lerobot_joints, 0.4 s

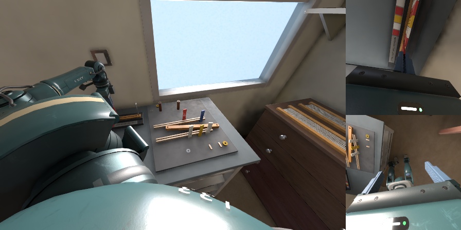R joints 150 30 -117 91 -41 98 -128, 390 -145 473, 0 0 -100, 0 -100 0, 110. L joints 106 115 -103 83 -97 91 -62, 189 691 148, -1 0 -100, 52 86 -1, 3. Torso joints 454. Base. Head 47 42. Camera 86 61 548, 51 54 -67, 73 -68 0
{"right_j1.pos": 149.5, "right_j2.pos": 30.2, "right_j3.pos": -116.9, "right_j4.pos": 91.0, "right_j5.pos": -40.9, "right_j6.pos": 98.2, "right_j7.pos": -128.0, "right_grip.pos": 100, "left_j1.pos": 106.3, "left_j2.pos": 114.7, "left_j3.pos": -103.1, "left_j4.pos": 82.8, "left_j5.pos": -97.1, "left_j6.pos": 91.4, "left_j7.pos": -62.3, "left_grip.pos": 3, "t1.pos": 453.7, "forward.pos": 0.0, "left.pos": 0.0, "turn_left.pos": 0.0, "pan.pos": 47.0, "tilt.pos": 42.0}

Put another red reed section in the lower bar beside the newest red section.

{"right_j1.pos": 149.5, "right_j2.pos": 30.2, "right_j3.pos": -116.9, "right_j4.pos": 91.1, "right_j5.pos": -40.9, "right_j6.pos": 98.2, "right_j7.pos": -128.0, "right_grip.pos": 100, "left_j1.pos": 107.2, "left_j2.pos": 114.8, "left_j3.pos": -104.8, "left_j4.pos": 82.3, "left_j5.pos": -97.6, "left_j6.pos": 90.2, "left_j7.pos": -62.8, "left_grip.pos": 0, "t1.pos": 453.7, "forward.pos": 0.0, "left.pos": -0.1, "turn_left.pos": 0.0, "pan.pos": 47.0, "tilt.pos": 42.0}
